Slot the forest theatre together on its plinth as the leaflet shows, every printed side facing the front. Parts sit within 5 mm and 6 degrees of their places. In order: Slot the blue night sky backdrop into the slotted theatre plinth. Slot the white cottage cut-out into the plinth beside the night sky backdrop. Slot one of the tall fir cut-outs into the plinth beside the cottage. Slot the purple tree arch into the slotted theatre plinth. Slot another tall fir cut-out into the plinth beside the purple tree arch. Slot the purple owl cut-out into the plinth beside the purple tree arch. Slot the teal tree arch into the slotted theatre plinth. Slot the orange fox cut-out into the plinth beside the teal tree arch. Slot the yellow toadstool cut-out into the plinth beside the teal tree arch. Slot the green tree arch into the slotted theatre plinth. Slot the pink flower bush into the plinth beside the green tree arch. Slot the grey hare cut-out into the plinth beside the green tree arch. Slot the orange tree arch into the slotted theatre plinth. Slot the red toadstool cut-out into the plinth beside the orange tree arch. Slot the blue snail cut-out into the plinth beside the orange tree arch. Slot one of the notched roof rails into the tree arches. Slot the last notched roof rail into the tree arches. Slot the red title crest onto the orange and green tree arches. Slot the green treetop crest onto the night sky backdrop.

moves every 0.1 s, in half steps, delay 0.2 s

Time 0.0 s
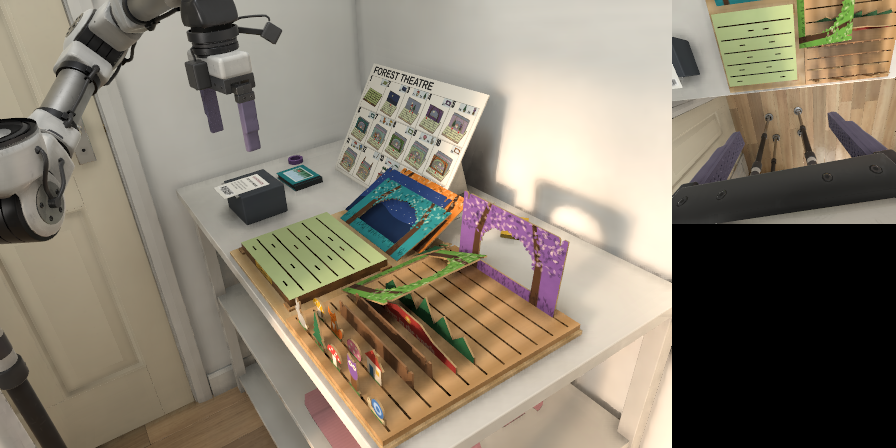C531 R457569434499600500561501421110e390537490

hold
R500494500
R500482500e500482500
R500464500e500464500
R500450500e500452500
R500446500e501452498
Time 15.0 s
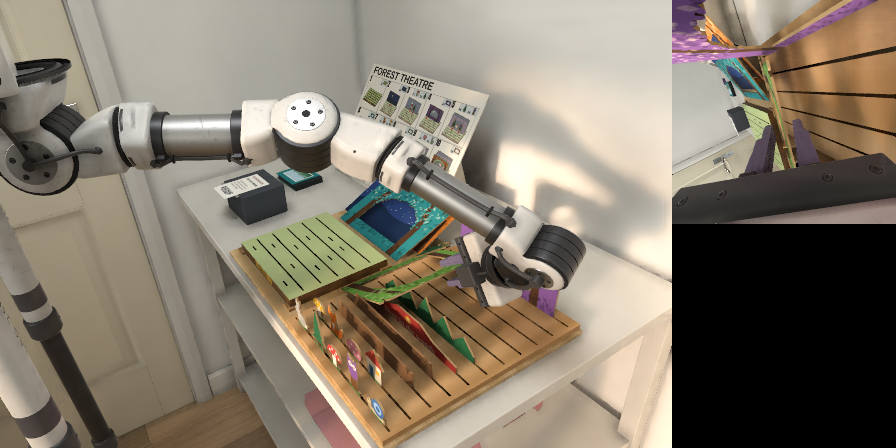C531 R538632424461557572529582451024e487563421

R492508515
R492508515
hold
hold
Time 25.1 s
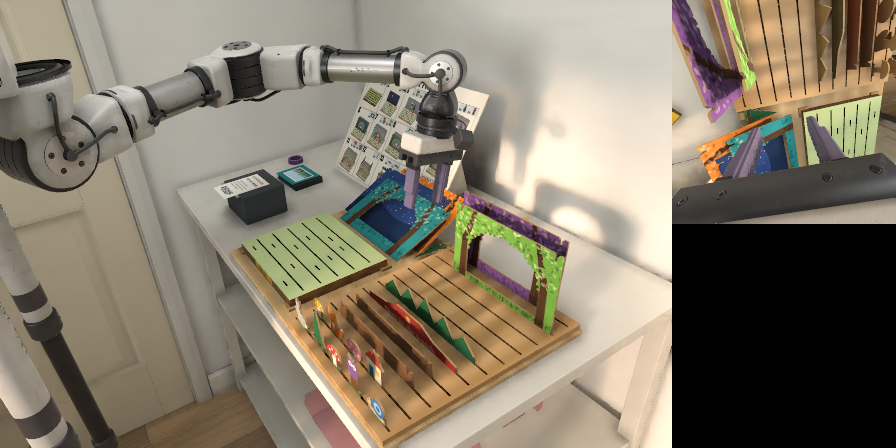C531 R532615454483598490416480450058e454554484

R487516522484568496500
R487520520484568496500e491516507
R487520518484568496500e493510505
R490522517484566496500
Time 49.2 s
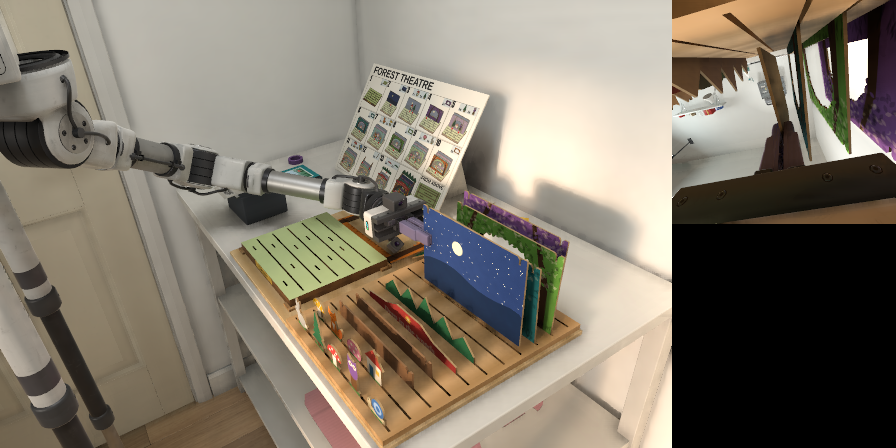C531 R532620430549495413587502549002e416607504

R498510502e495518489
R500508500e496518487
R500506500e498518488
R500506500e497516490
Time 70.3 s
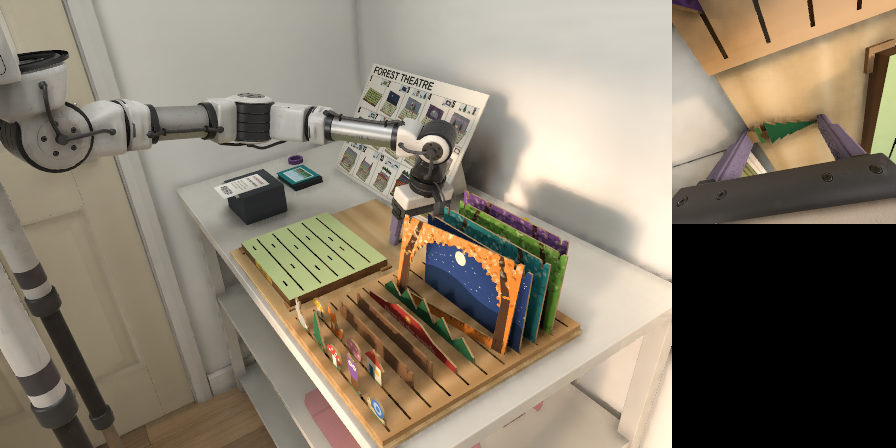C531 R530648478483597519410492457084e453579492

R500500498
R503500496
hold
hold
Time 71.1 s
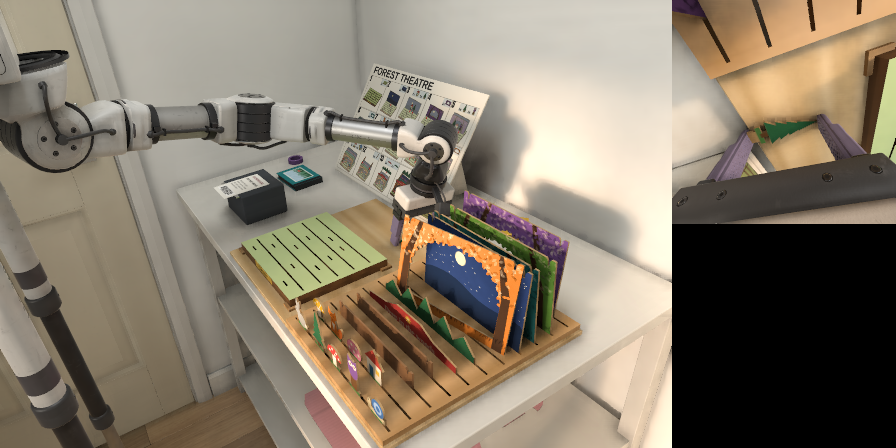C531 R530648477483597519410493457084e453579491

hold
hold
hold
R500492500500502498500e499488506
R500476502501510496500
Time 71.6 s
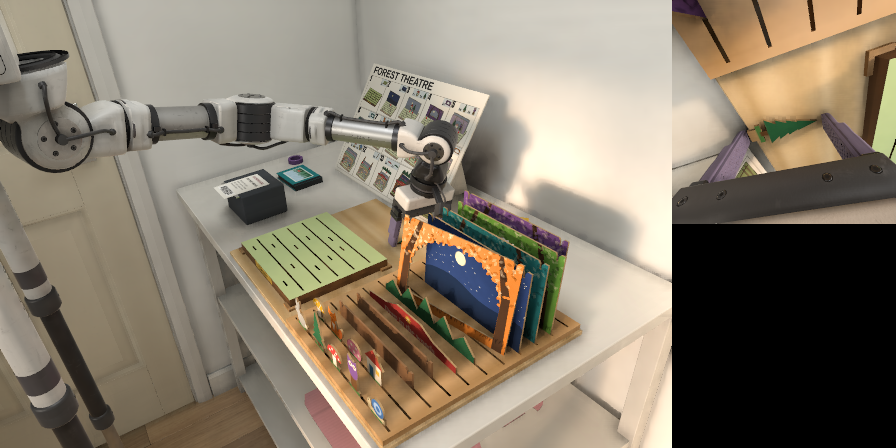C531 R530648477483597519410492457095e453579491

R502470502501518494500
R502478502499526492500
R504490501499530492500
R504496501499532490500
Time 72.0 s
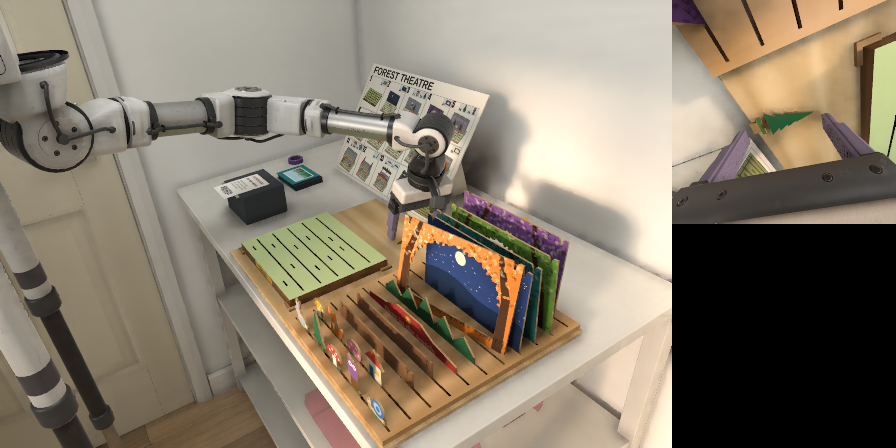C531 R530644477488597520406495465095e452576494

R502496500501532490500
R502496500503532490500
R502494500503532490500
R502496500503532490500e481490519
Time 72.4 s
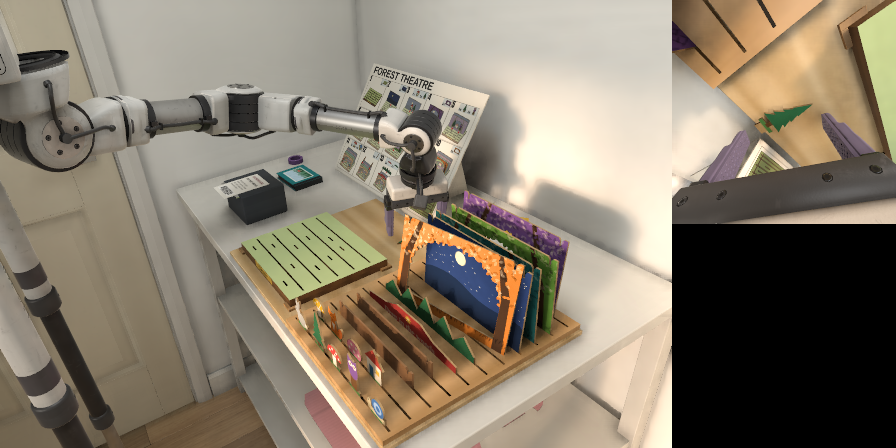C531 R531642477499598522401502488095e447576498

R500496500503532490500
R500496500505532491500
R500496498507532493500
R500496498507532493500
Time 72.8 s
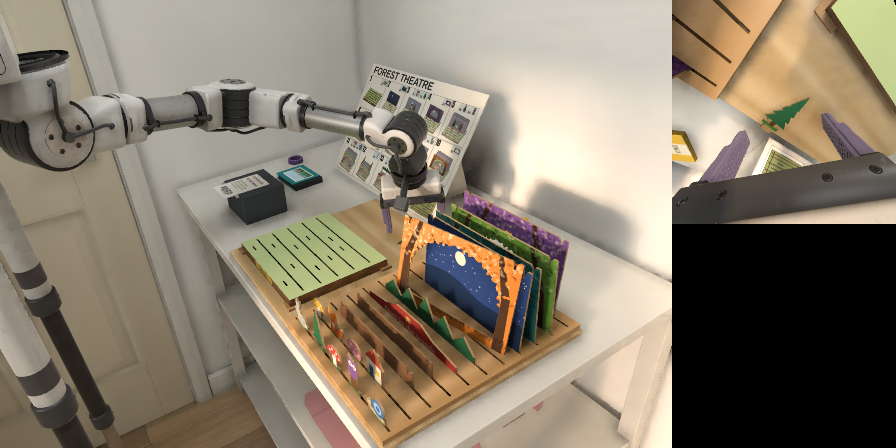C531 R531641477511597523401509511095e443574502

R500496498507532491500
R500496500509530491500
R500494500511530492500
R500494500511532492500
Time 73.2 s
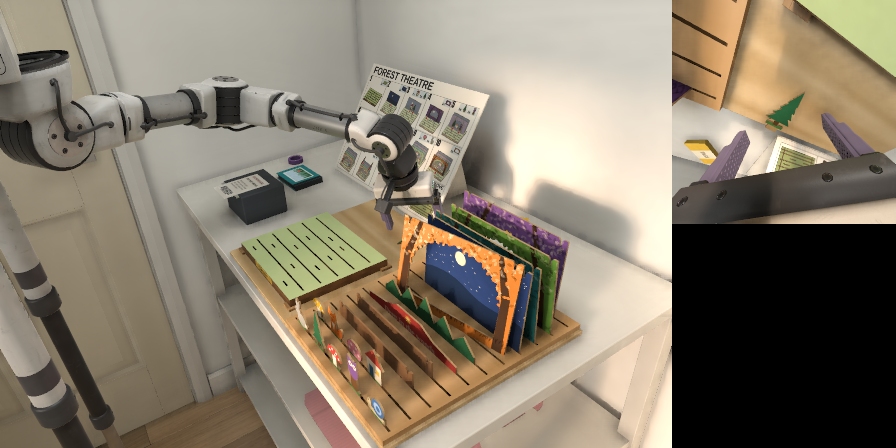C531 R531641477523594525407513535095e439573506

R498496500511532492497e477484517
R498496500511530492500
R500494498513530492500
R500494500513530492497
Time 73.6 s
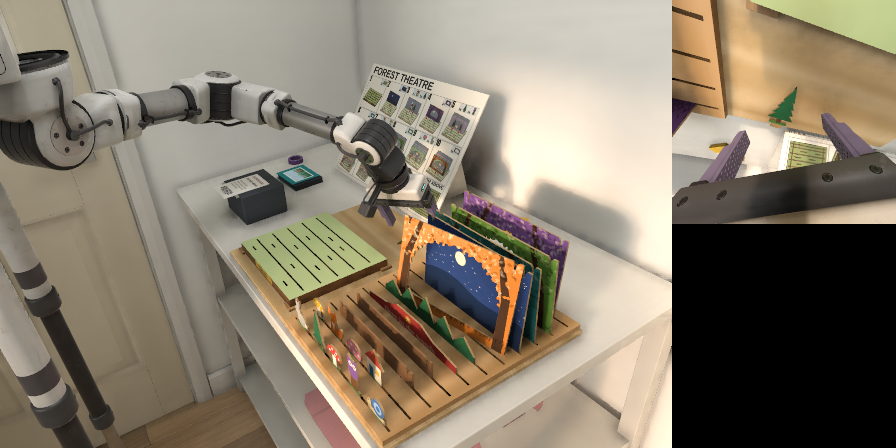C531 R531639477534590526418515556094e435571509

R500494500513528494500
R500494500513524494497
R500494498513522494500
R500496498513520494497
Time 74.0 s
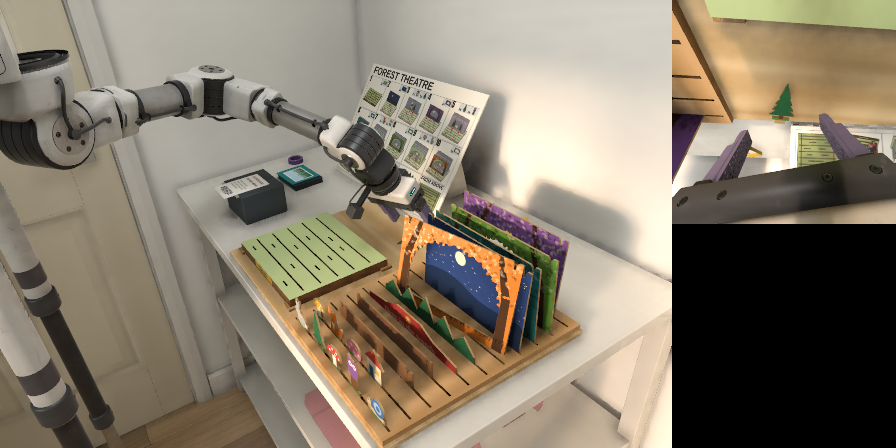C531 R531638477545586526433513573086e431569511

R502496498511518494500
R502496500509516495497
R500498500508512497500
R500498500508510497497
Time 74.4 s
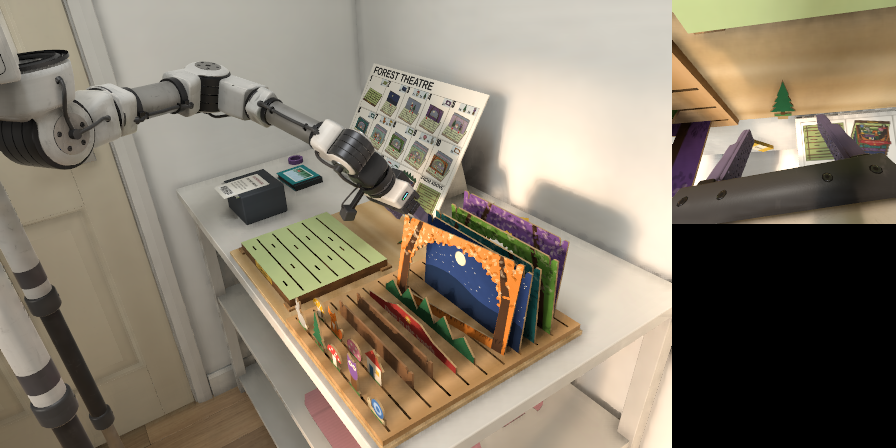C531 R531637476552581526444509582080e429567513

R500498498508510497500
R500498500508512497497
R500498498508512497500
R502498500507512497497
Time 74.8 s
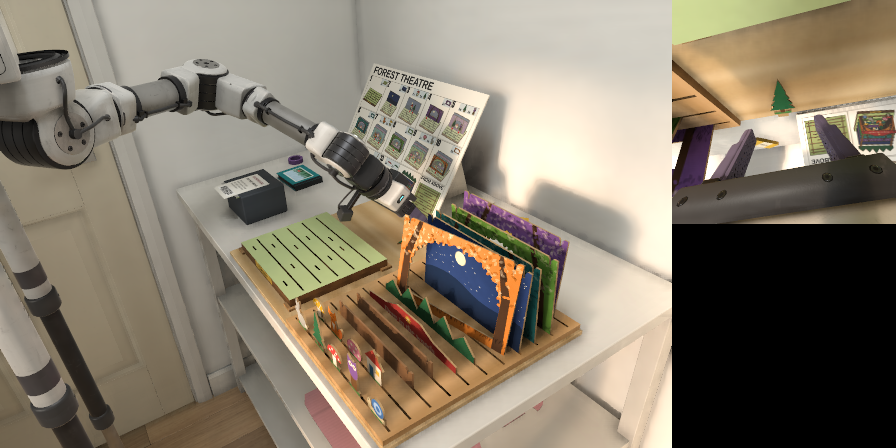C531 R531637476556578527451505587074e428566513

R502500500507510497500
R500504500507508497497
R500508498
R500506500502502500497
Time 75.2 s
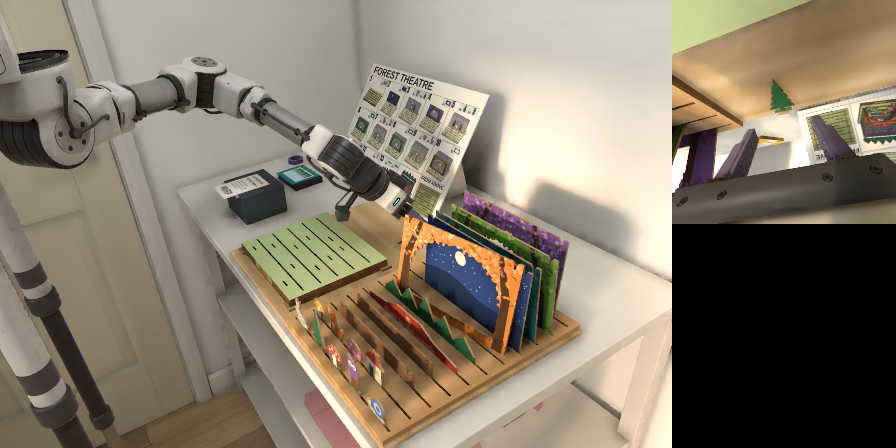C531 R531637476560576526458501591068e427565514

R500502500500500500500
R500500500500500500497
hold
R500500500500500500497
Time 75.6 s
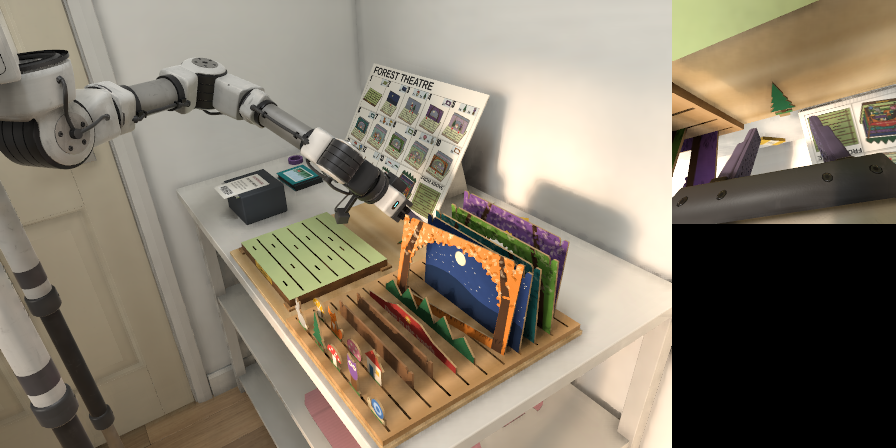C531 R531638476561575526460501591062e427565514

hold
R498498502500500500497
hold
R500500502500500500497
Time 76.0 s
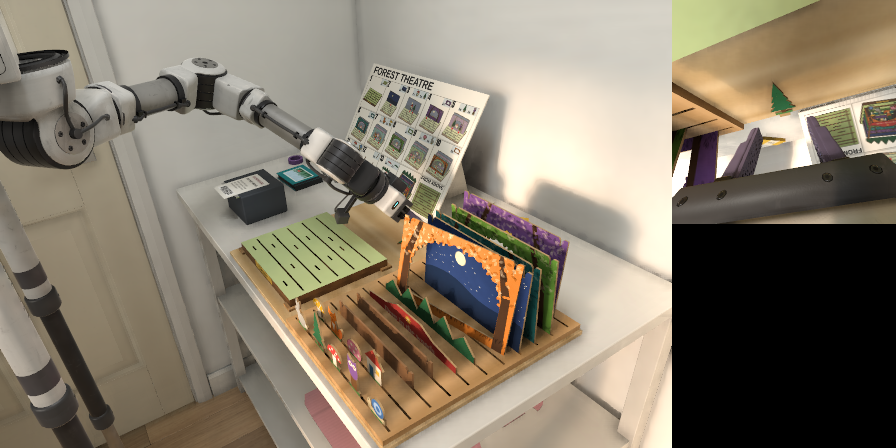C531 R531638476561575526460501592056e427566514

hold
R500500500500500500497
hold
R500500500500500500497
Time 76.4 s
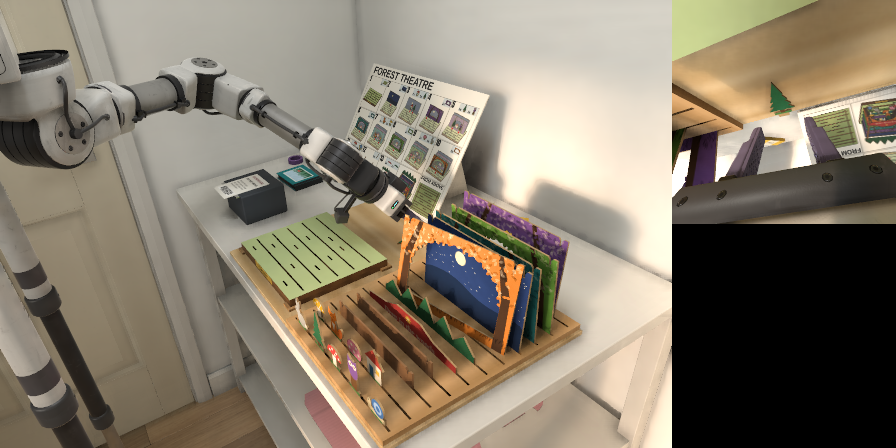C531 R531637476561575526460501592050e426565514

hold
R500500500500500500497
hold
R500500500500500500497
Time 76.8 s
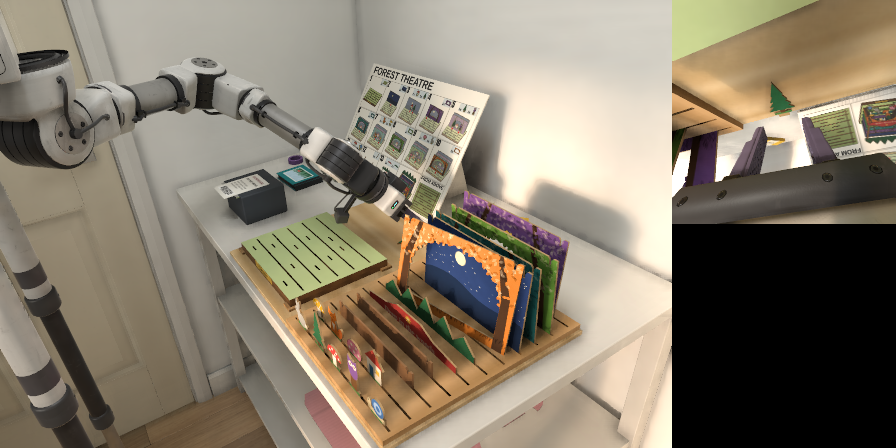C531 R531637476561575526460501592044e426565514

hold
R500506500500500500497
R500518498
R500530498
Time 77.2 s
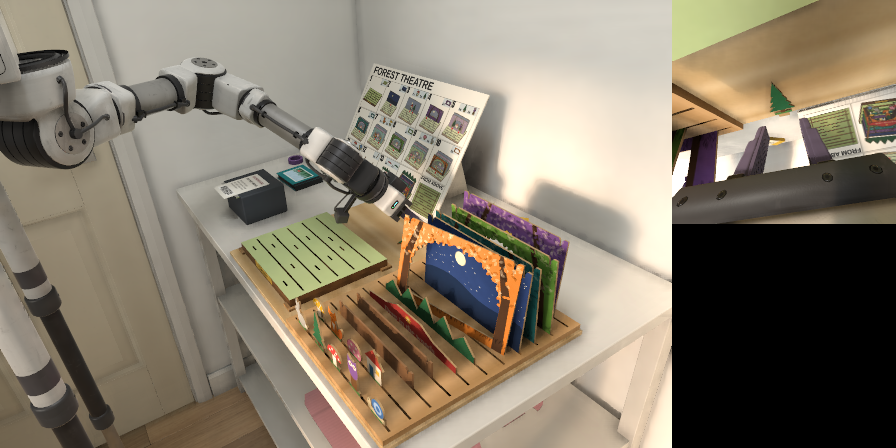C531 R531637476561575526460501592038e426565514

R500532498500498500500
R500528498
R500522498
R500516500500500500497
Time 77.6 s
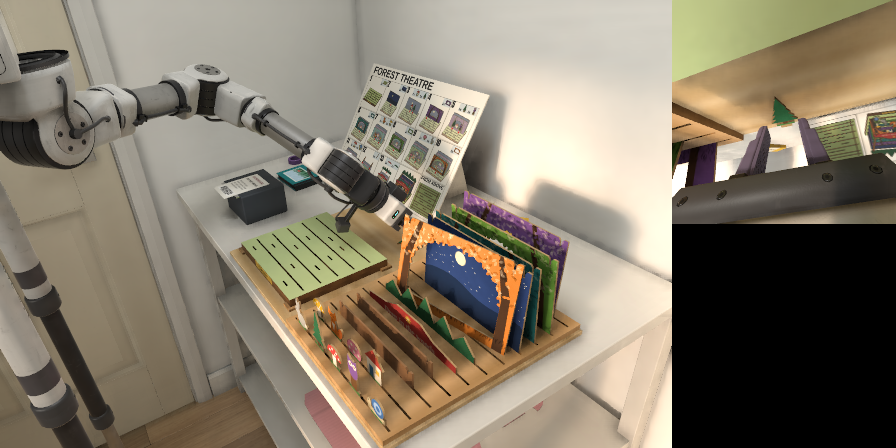C531 R531643476560575527459501591038e427569513

R500508500500500500497
R500502500500500500497
hold
hold
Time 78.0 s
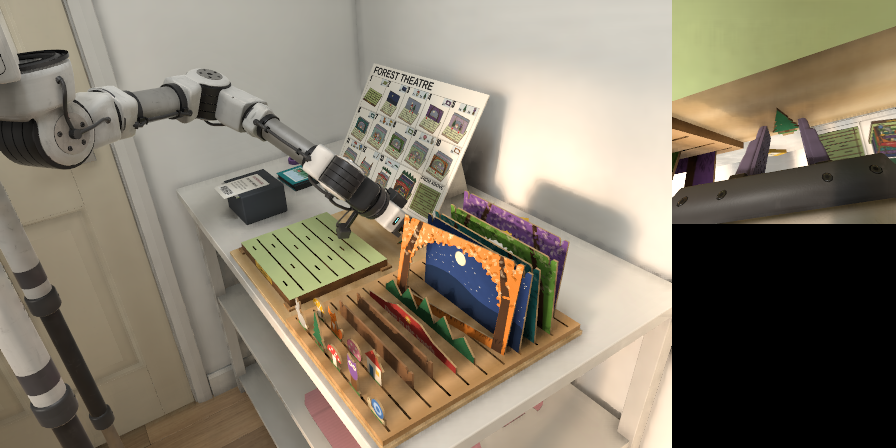C531 R531646476560575527459500591038e428571513

R500502500500500500497
hold
R500502500500500500497
hold
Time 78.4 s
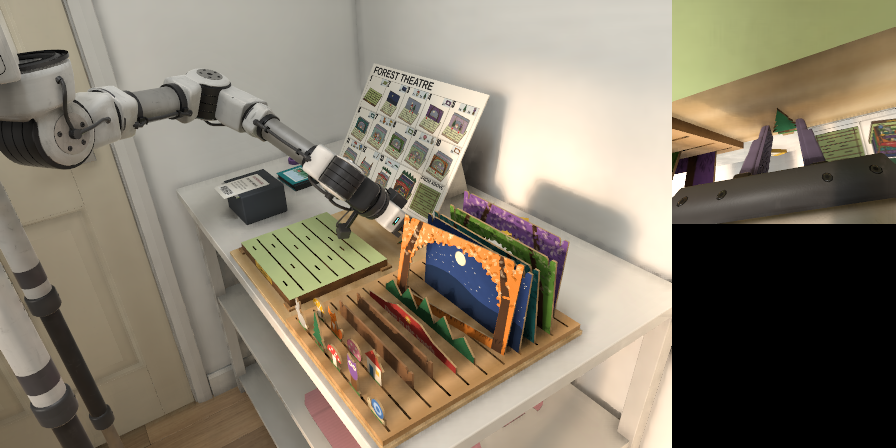C531 R531646476560575527459501591032e428571513

R500502500500500500497
hold
R502502500500500500497
hold
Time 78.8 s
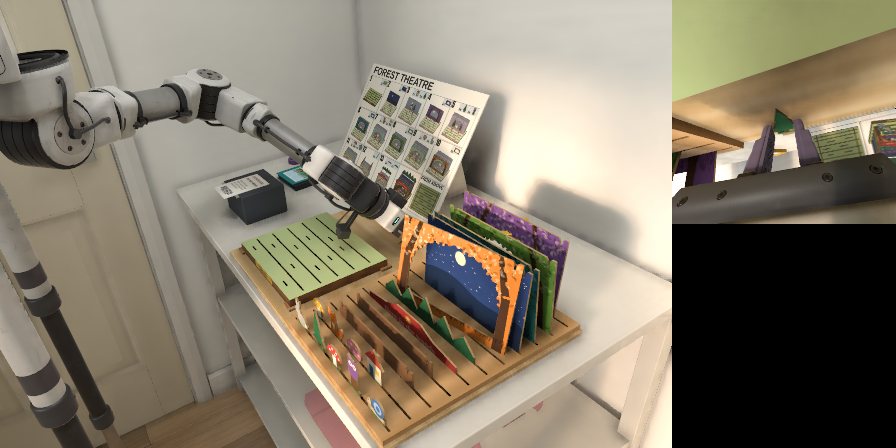C531 R531646476561575527459500591026e428571513

R502502500500500500497
hold
R500500500
R500492500
R500478500
R500466500
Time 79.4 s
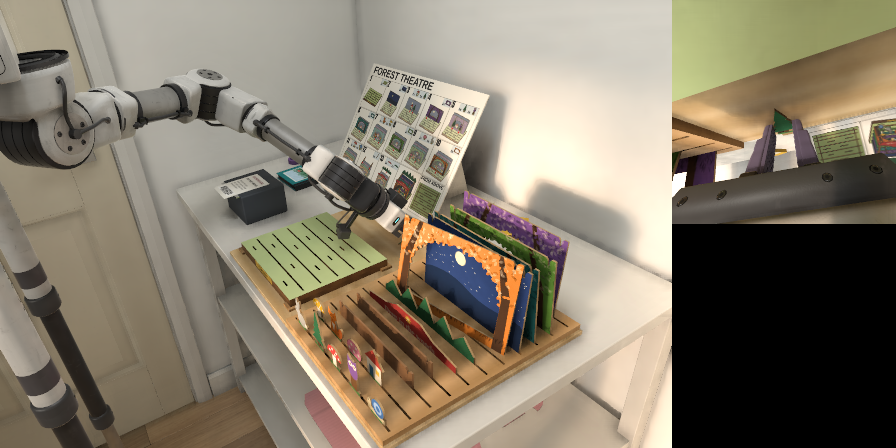C531 R531646476561575527459500591023e428571513

R500462500
R500472502
hold
hold
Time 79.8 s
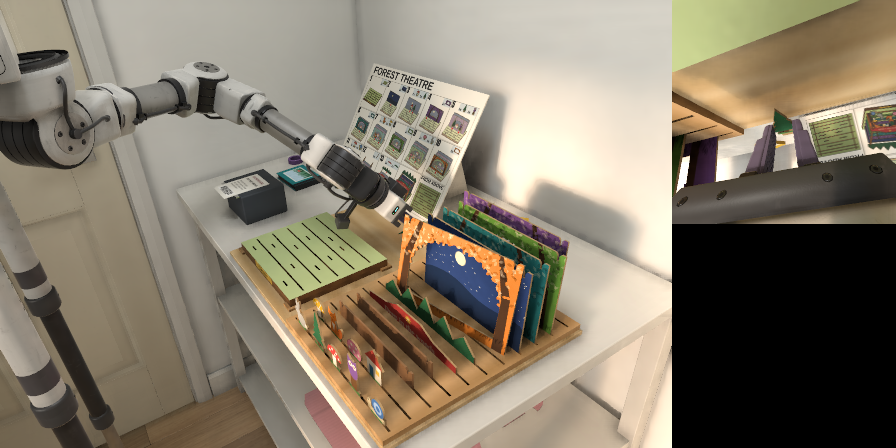C531 R531639476561575527459501591023e427568513

hold
R500480498494494497500e498492502
R497458495487484494500e493486505
R491450491476468486500
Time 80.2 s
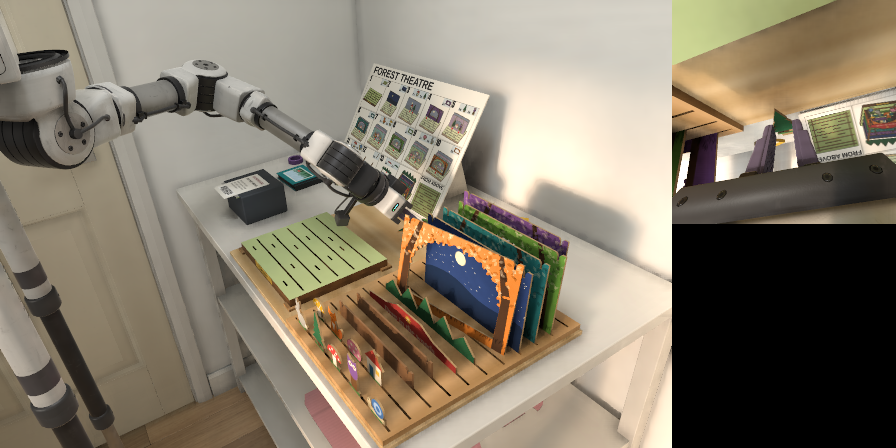C531 R531638476561575527459501591023e427567514

R486456484466454481500
R481470475463446478500
R476482468461446478500
R473492466461446478500
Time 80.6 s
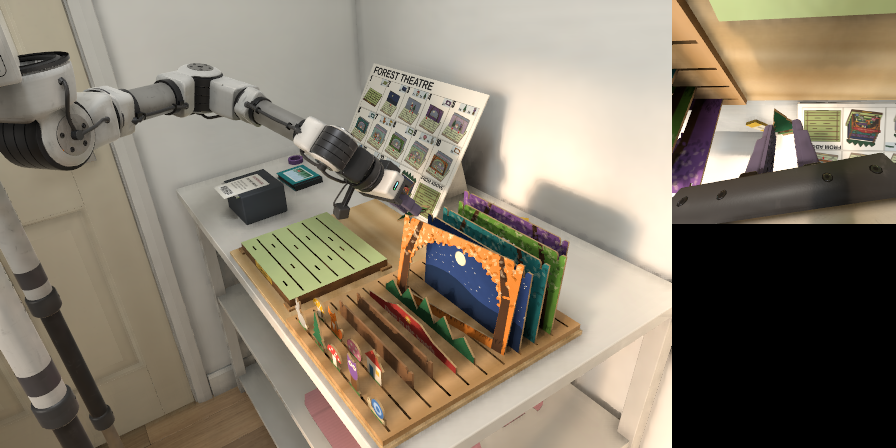C531 R529629473561574528438523575023e424568515

R471498465461446476500
R469502463461446476500
R467502465461448476500
R466498467461448474500
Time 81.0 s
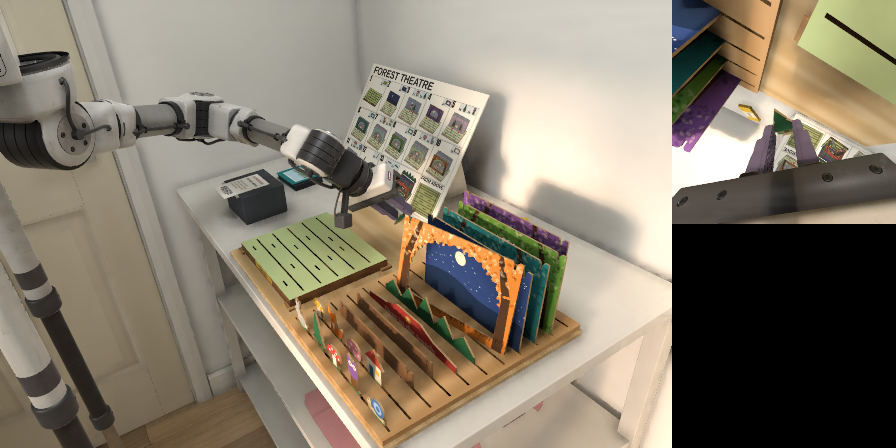C531 R523627466561573530422551536023e422582513

R464498469461448474500
R464500467461448474500
R467500465461448474500
R471504461461448474500
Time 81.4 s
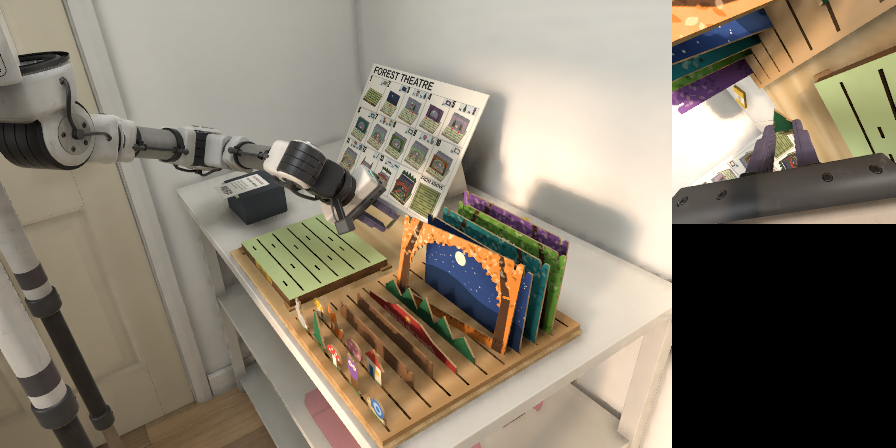C531 R516626459562571533428568490023e420598508

R473504462461448474500
R475506460461448474500
R476506458462448472500
R476508458462448472500
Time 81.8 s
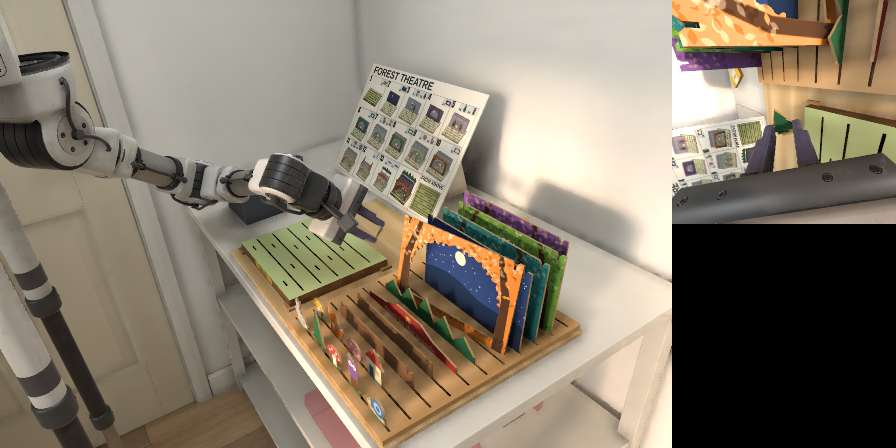C531 R509627451562570536453570446023e418614498

R478508458462450470500
R478506458462450470500
R478506456462450470500e488546428
R478508456462450470500
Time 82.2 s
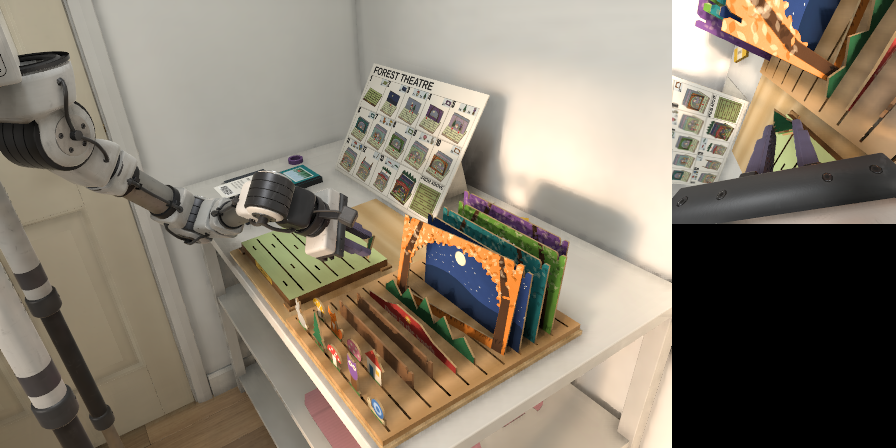C531 R505628443562568539492555417023e416628483

R480510457462450470500
R476510454464452471500e469548407
R474512454468458473500e452552384
R476514454480474483500e449542394
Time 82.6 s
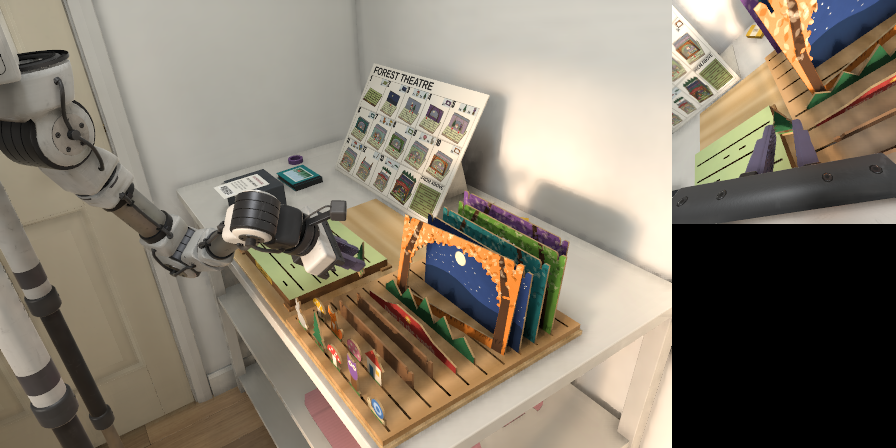C531 R500629434562567542533527410023e413638468

R481516461493488493500e460524426
R489510476e479510465
Re492504489
hold
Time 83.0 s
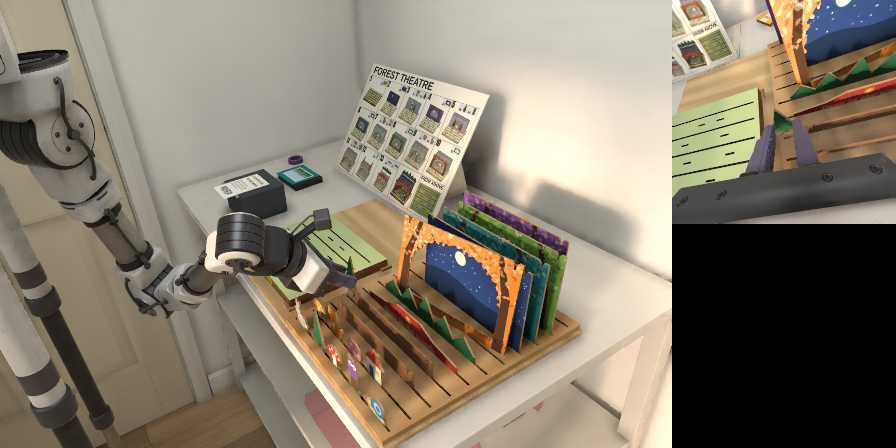C531 R495632425561566544550511414023e403646447

hold
R502504500502502500500e497502495
R502508500504502503500e492504489
R500510500e490504486
R500508502500500500500e491502495
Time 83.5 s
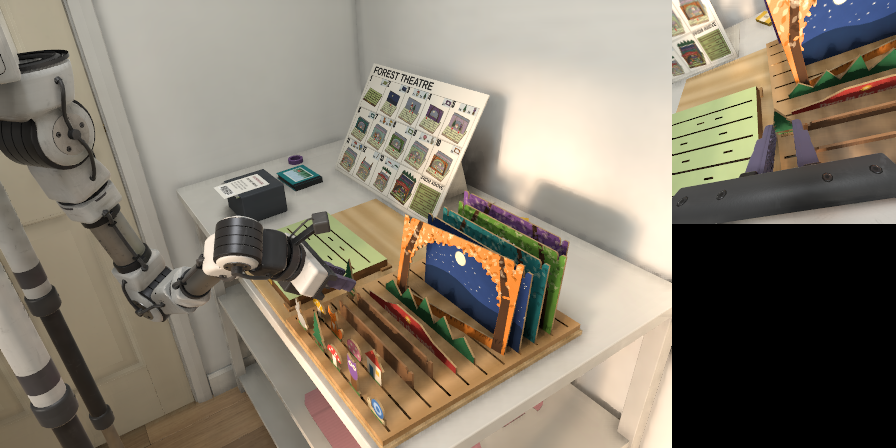C531 R495632424561565544549512414023e402647446

R499506504495498495500
R497504506487500492500
R497504506485500492500
R497504506487500494500
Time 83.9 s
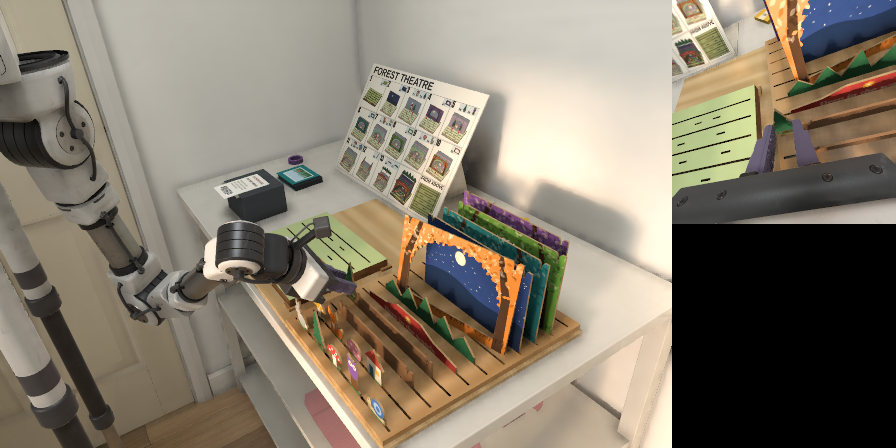C531 R495634425562565544550511414023e400647445

R498504502492500497500
hold
hold
hold
